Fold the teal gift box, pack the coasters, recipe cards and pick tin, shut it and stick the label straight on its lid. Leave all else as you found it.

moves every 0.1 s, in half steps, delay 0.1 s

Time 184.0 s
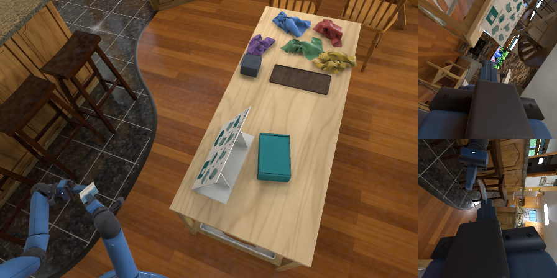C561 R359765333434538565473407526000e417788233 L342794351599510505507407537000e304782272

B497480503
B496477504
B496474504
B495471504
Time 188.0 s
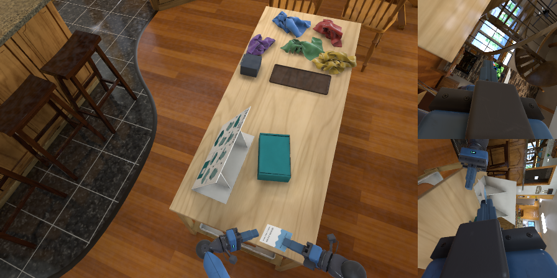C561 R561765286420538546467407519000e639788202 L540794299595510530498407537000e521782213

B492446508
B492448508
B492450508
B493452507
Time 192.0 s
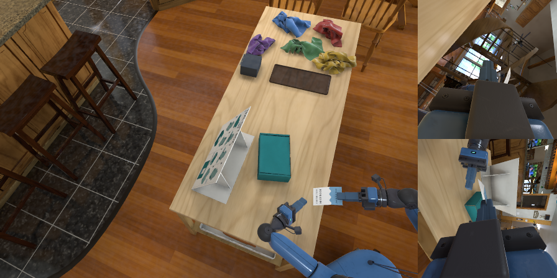C561 R616765329409538515463407506000e721788277 L592794335579510561485407535000e607782246

B514491510
B509494506
hold
hold
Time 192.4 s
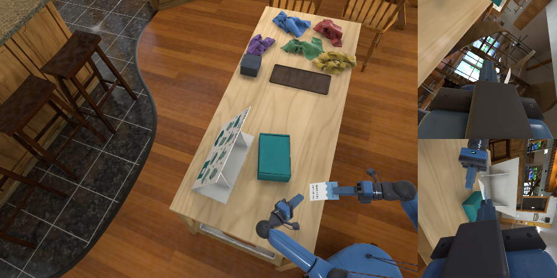C561 R614765334408538513463407505000e721788286 L590794339577510563484407534000e607782252

hold
hold
hold
hold
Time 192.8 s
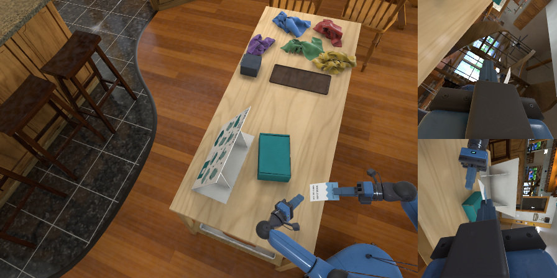C561 R614765333408538513463407505000e721788286 L590794338577510563484407534000e607782251

B502500500
B508502502
B517503504
B525504505
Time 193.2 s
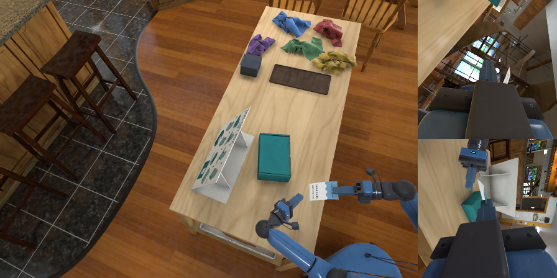C561 R613764334408537513463407505000e720788287 L589793339577510563484407534000e606782252

B527504505
B523504505
B514503503
hold
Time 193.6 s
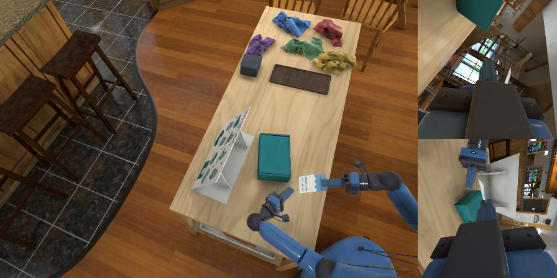C561 R604766343408538511462407505000e713788296 L580795347576510564483407534000e599782260

hold
hold
hold
hold
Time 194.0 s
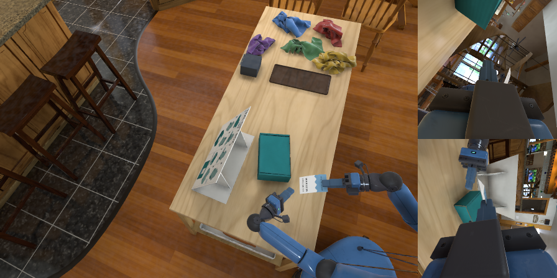C561 R604765341408537512463407504000e712788297 L580794346576510564484407534000e599782260

hold
hold
hold
hold
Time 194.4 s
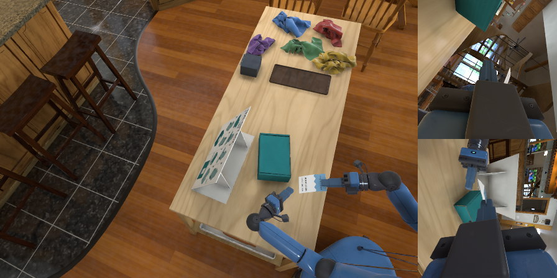C561 R604765342408538511463407505000e712788297 L580794347576510564484407534000e599782260

hold
R481514534500498500500 L473500541479490519500
R463526567500496498500 L448498578457482541500
R455530582500496498500 L434496591451478550500
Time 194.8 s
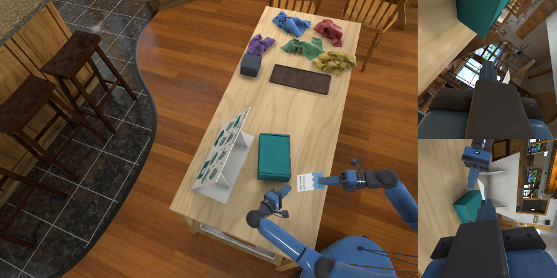C561 R602766345408538511463407504000e710788299 L578794350573518565488409539000e597781262

R457532582 L432496590451476550500
R459530581502498500500 L437492589449476547500
R458528578 L441486586449476547500
R457528580500500500500 L453480589451476550500
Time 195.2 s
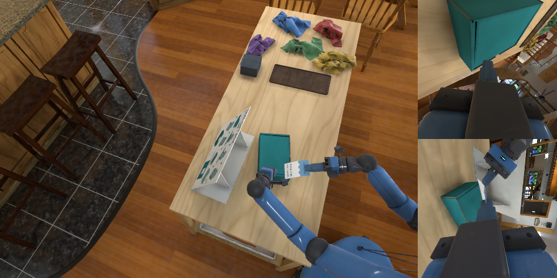C561 R591774365408538508462408502000e701785309 L562793372543570557510433574000e590771278

R457530580 L468474589451478550500
R461528575500502500500 L486470583454478546500
R464526569500504500500 L500468574456480543500
R464524571500504502500 L506474549468486531500
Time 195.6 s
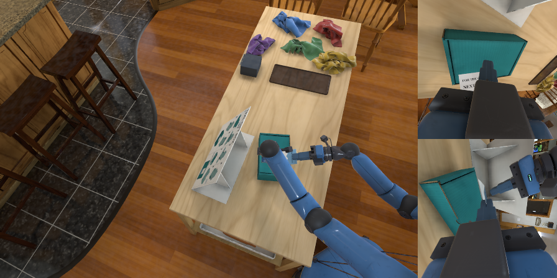C561 R582780382408538509462408503000e692779320 L556787391507595531513468594000e589752301

R461526575500506502500 L505486520486494515500
R470522556
R484510525
hold
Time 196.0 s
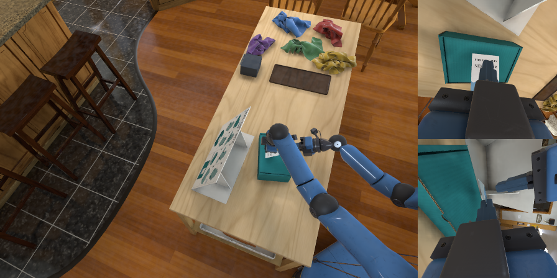C561 R575785395408537511463407505000e684771330 L556785395496598521512479597000e593741311

L502498499
hold
hold
hold
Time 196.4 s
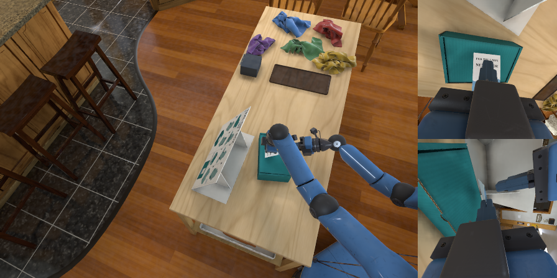C561 R575785395408537511463407505000e684770330 L557784395496598522512479597000e593741311

L500500502
R500498500 L500500502
hold
hold
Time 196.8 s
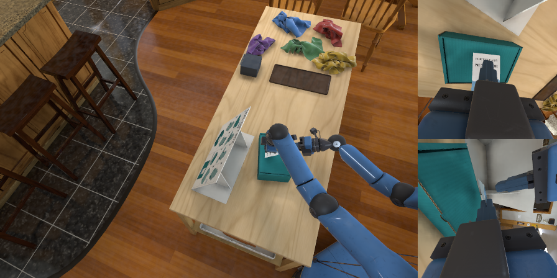C561 R575785395408537511463407505000e684770330 L556785395496598521512479597000e593741311

R498502500 L500500498
R496512499 L500508500
R494522499 L502518500
R496528499 L502522500
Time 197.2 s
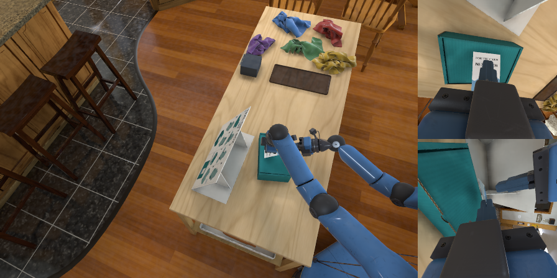C561 R574787395408537511463407505000e684770330 L556786395496598522512479597000e593741311

R498528500 L502522500
R502528499 L501522502
R509528498 L502522500
R511528499 L502520500
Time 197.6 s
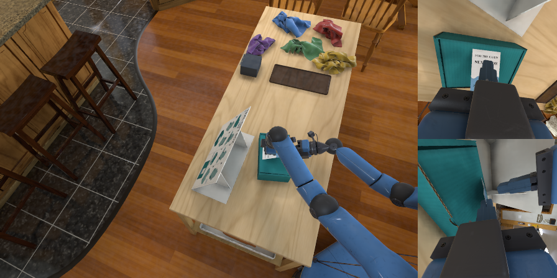C561 R574792395408537511463407504000e683770330 L557790396496598521512479597000e593742311

R511528499 L502520500
R511528499 L502522500
R511528499 L501520502
R506516500 L502512500
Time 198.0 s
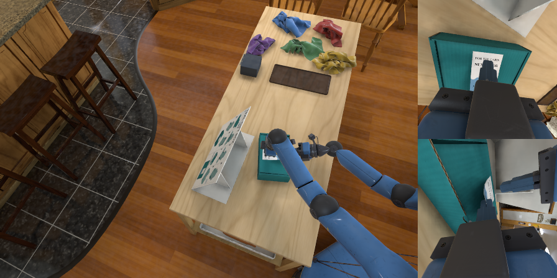C561 R576799395408537511463407505000e685771330 L557795396496598521512479597000e593742311

L500502500
R500498500
hold
hold
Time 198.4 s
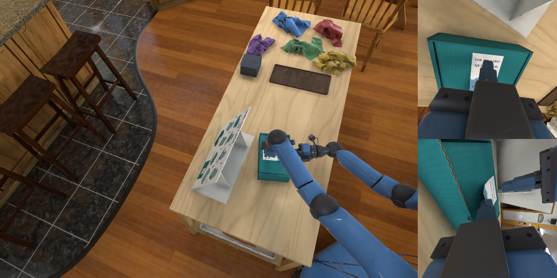C561 R577801394408537511463407505000e685772329 L557797396496598522512479597000e593742311

hold
L500520500
L500542500
L500546498
R500500500500500500510 L500534500
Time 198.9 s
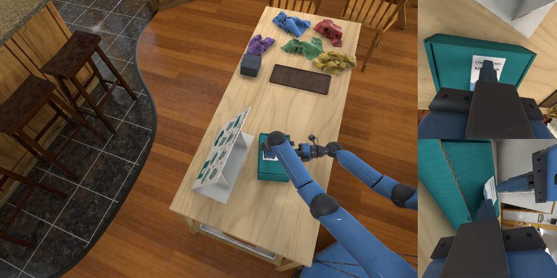C561 R577801394408537511463407505000e685772329 L557802396496598521512479597000e593742311

L500522500
hold
R502506500499498498500
R501504502 L500522500498498501500
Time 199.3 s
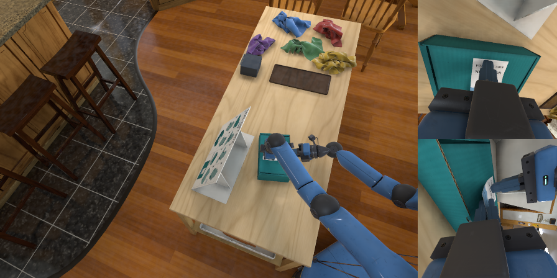C561 R577800394408537511463407504010e685771330 L557804396496597522512479597000e593741311

hold
R500502502 L500516500
R512500501 L500496500
R529496499 L500474500
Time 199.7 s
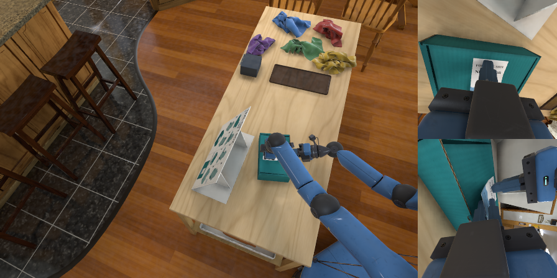C561 R577800394408538511462407504010e685772330 L557804396495598521511479597000e593741312

R538492495 L500472500
R542490498 L509484498
R534486529 L539500493
R526486562 L564512491
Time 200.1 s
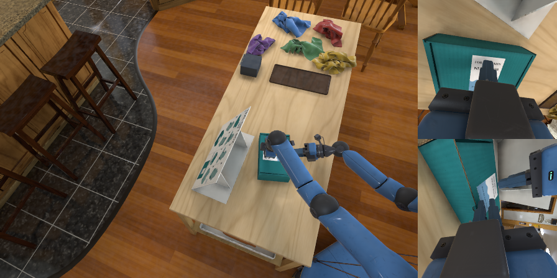C561 R585800394408538511462408504010e691775327 L558800396495598521511480597000e594742311

R521486580 L547532493
R522486584 L516540500
R522484584 L502528500
R520486577
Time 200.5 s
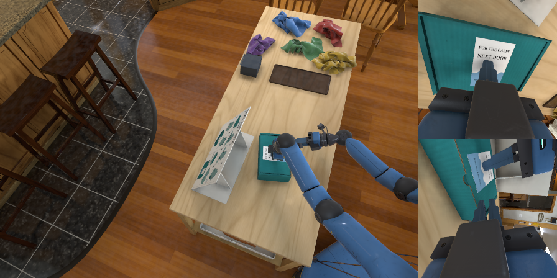C561 R590796409408538510463407504010e689769337 L566804395495598521511479597000e599749308

R510494550
R501500519 L500518498
R499504504 L500496498
L507476498
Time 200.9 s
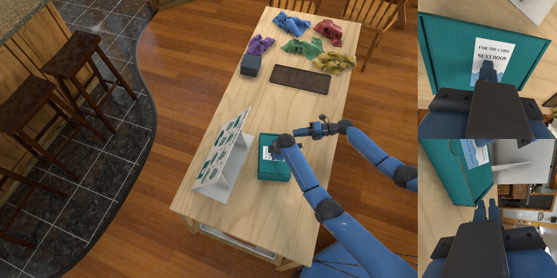C561 R593794420408538510462407504010e688761346 L567804395495597522511479597000e599749308

L536478495
L564498491
L549524492
L519536499
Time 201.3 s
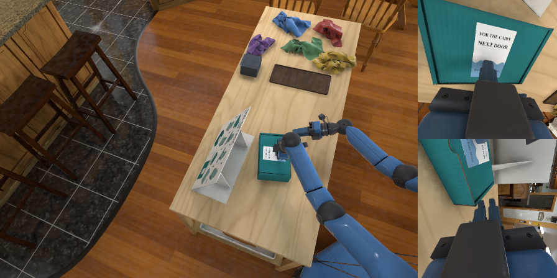C561 R593795421408538511462408504010e688761346 L572801394495598521511480597000e603754307

L500528500
hold
hold
L498516500
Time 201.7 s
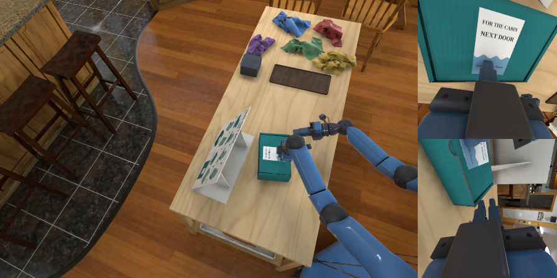C561 R593794420408538511462407504010e688761346 L576804394495597522511479597000e604755306

L498496500
L498474500
L500472500
hold
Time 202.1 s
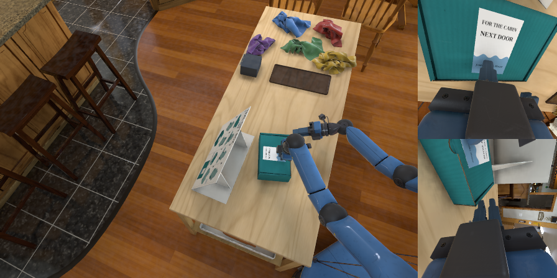C561 R593795420408538511462408504010e688761346 L576802394495598521511480597000e604755306

L500496498
hold
hold
hold
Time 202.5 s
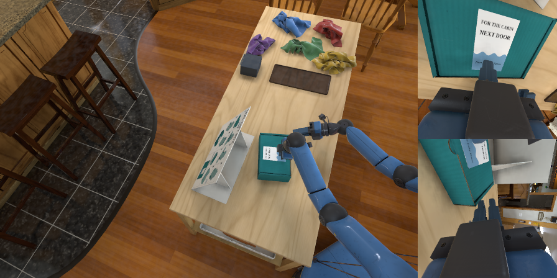C561 R593794420408538511462407504010e688761346 L576800394495598521511480597000e604754306

R500500500
R500500500
hold
hold
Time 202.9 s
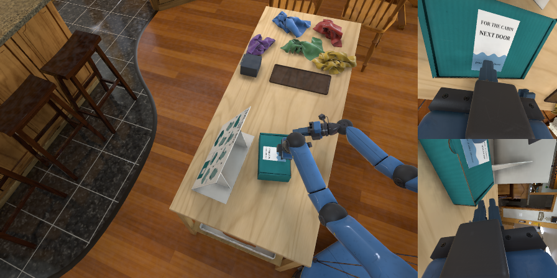C561 R593794420408538511462407504010e688761346 L576800394495598521511480597000e604754306

R528498472500500502540 L503464495
R556494442500500502540 L507428487500500500540
R572492425500498502540 L521444464500500500540
R573488421501498504540 L537492433500500500540
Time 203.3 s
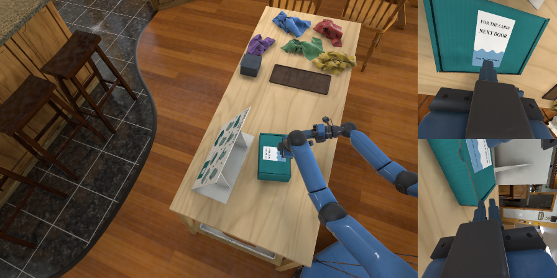C561 R598794415408538511463407505010e693769339 L577793393495598521511480597000e604754306

R576492420500500502540 L544526416500500500540
R576494420500500500540 L544538414500500500540
R573494421500498500540 L544542414498500500540
R575494422500498500540 L546542415498500500540
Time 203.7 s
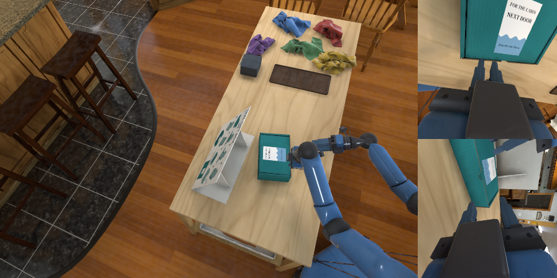C561 R615792398408537511464407504050e706782321 L585795377495597522511479597022e610769294

R575494422 L546540413500500500540
R575494422499500498500 L546538415500500500539
R553494443 L531528440
R520498476500500500500 L512512476
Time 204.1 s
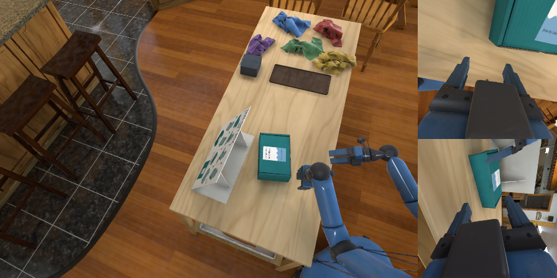C561 R629791384408537511463407504074e716788303 L594803360495597522511479597073e617781275

hold
hold
hold
hold
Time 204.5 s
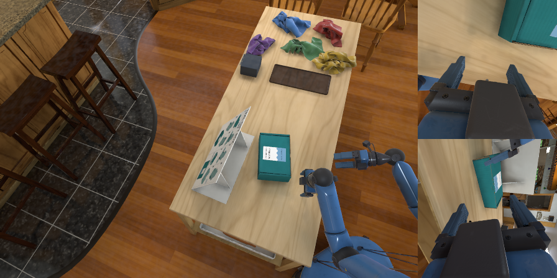C561 R634791379408538511462407505090e717788300 L597805355495598521511479597090e618782272

R503496497
R503496497 L500498498
hold
hold
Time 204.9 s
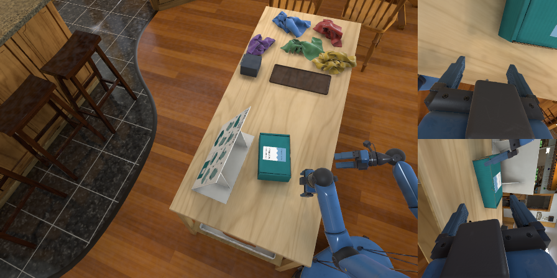C561 R634791378408538511463407504090e718788300 L597805355495598521511479597090e618782273

hold
hold
hold
hold
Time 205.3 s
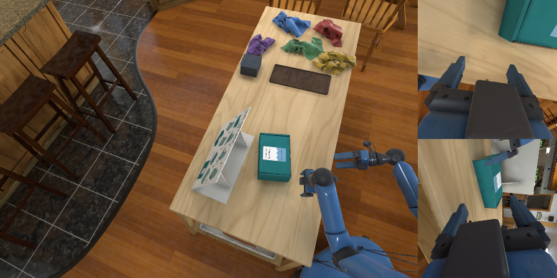C561 R634791378408538511462407504090e718788300 L597805355495598521511479597090e618782273

hold
hold
hold
hold
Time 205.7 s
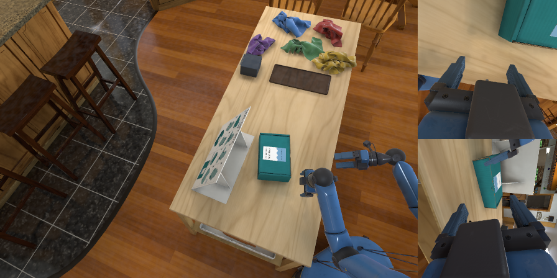C561 R634791378408538511462407504090e718788300 L597805355495598521511479597090e618782273

done
